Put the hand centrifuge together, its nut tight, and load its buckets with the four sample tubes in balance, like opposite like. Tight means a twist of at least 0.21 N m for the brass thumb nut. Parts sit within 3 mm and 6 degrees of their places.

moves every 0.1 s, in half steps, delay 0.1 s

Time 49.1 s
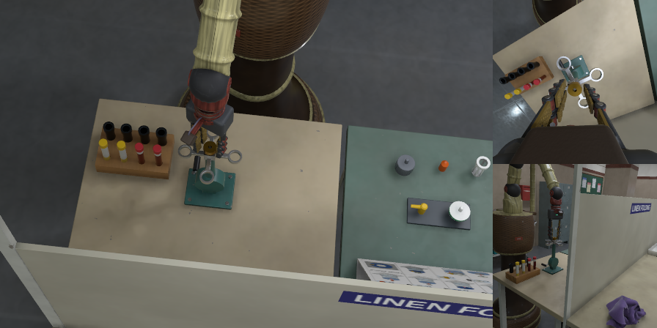C565 R496916457500600500587500451038e512769526

hold
hold
R498496504500508500500
R498496504500546500500
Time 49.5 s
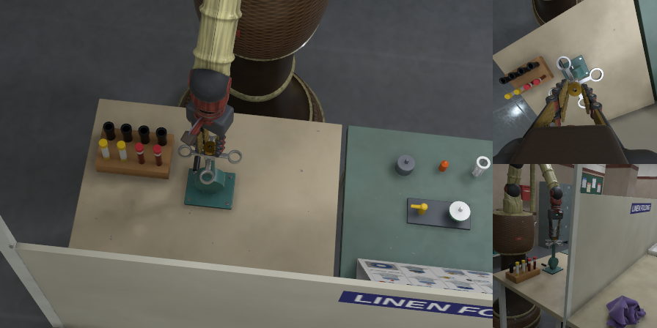C565 R496916457500600500587500450028e512769526

R498496504500586500500
R498496504500608500500
R500496503500612500500
R500496503500612500500
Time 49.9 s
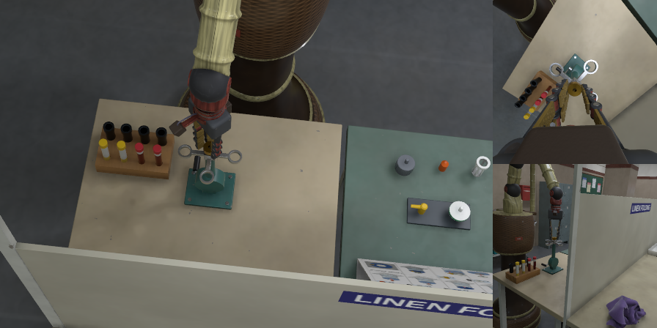C565 R496916457500600500551500414028e512769526

R500496503500612500500
R500496503500614500500
R500496503500614500500
R500496503500612500500
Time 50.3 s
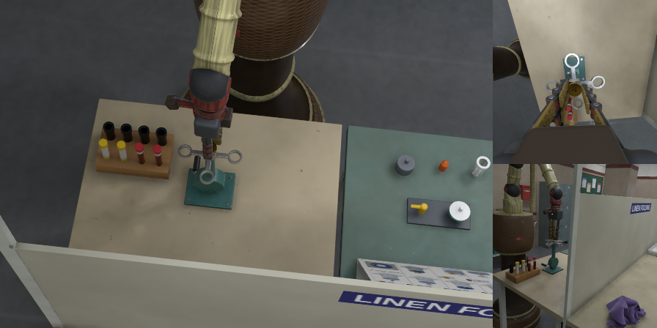C565 R495916457500600500473500404028e512769526

R500496503499612498500
R500496503499614498500
R500496503500614500500
R500496503500612500500
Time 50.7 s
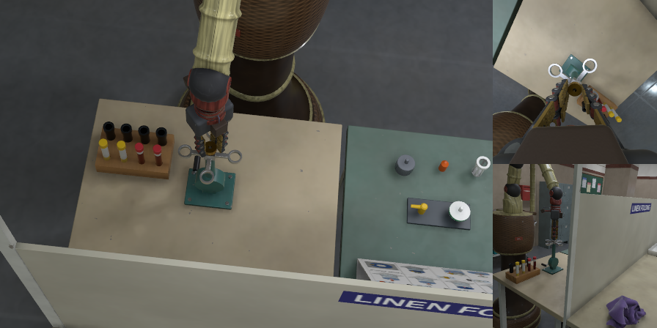C565 R495916457500600500411500454028e512769526

R500496503499612498500
R500496503497612500500
R498496501500614500500
R498496501500614500500
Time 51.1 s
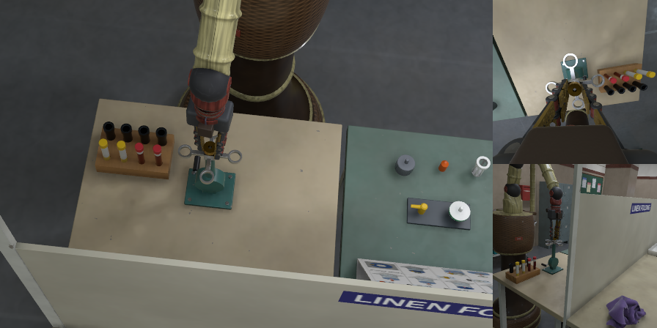C565 R496916457500600500405500532028e512768527

R498496501499612498500
R498496501497612500500
R498496501498612501500
R498496501500612500500
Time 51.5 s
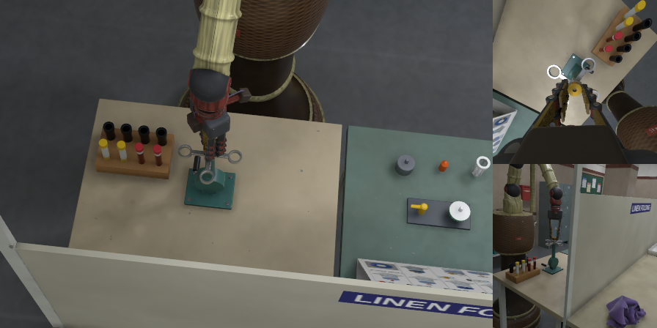C565 R496916457500600500459500591028e512769526

R498496501500614500500
R497496502500614500500
R497496502498612501500
R497496502498612501500
